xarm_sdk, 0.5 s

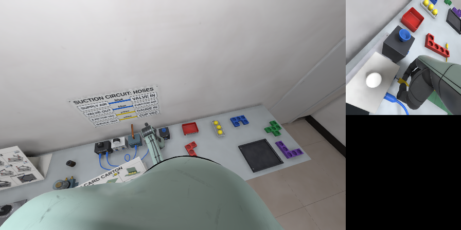R 392 290 49, -25 37 -89, 44 -78 -45, 0, tips 23 42 128, 25 68 130, 8 54 76, -14 52 68. Base. Head 20 55. Camera 98 25 993, 54 20 -82, 35 -94 0
arm.set_servo_cartesian([392.3, 290.0, 48.5, -153.3, 1.9, 30.2])
arm.set_gripper_position(0)
arm.move_thumb(23.3, 41.6, 127.8)
arm.move_index(25.3, 67.7, 130.2)
arm.move_middle(8.3, 53.7, 76.0)
arm.move_ring(-13.5, 52.1, 67.6)
base.move(0.0, 0.0, 0.0)
head.move(20.2, 54.6)

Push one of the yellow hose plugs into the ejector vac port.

arm.set_servo_cartesian([399.5, 294.0, 49.0, -153.3, 1.9, 30.1])
arm.move_thumb(27.3, 61.6, 117.8)
arm.move_index(29.0, 46.7, 115.2)
arm.move_middle(8.4, 52.9, 76.5)
base.move(-0.1, 0.0, 0.0)
